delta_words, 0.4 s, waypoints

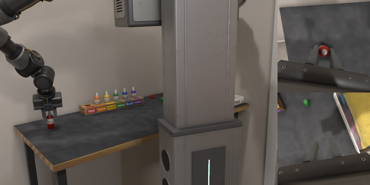R 207 297 1422, -7 98 19, 93 0 36, 30. L -392 381 1195, -11 91 39, 96 0 28, 30. Base. Camera 425, -1 23 97, 100 4 0

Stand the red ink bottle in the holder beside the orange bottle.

R right 0 L up 2 close 6 B500500500
